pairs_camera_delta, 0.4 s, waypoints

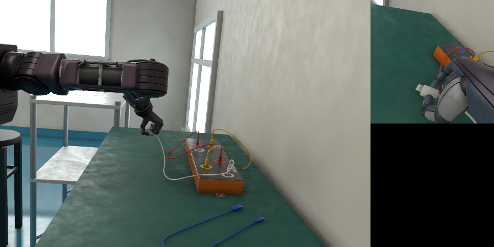R -133 46 1252, -21 90 38, 83 -4 56, 5, tips 15 26 91, 15 50 92, 5 37 52, -8 35 47, -18 35 42. Base. Camera 376, 9 -98 -20

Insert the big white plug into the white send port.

position x=+31 y=-16 z=-9 rotation rx=-10.5 ry=-10.0 rz=-11.6 grip=-5 thumb thumb_x=+0 thumb_y=+13 thumb_z=-8 index index_x=+3 index_y=-15 index_z=-9 middle middle_x=+0 middle_y=+0 middle_z=+0 ring ring_x=-1 ring_y=+0 ring_z=+0 little little_x=+0 little_y=+0 little_z=+0 | base forward=+0 left=+0 turn_left=+0.0
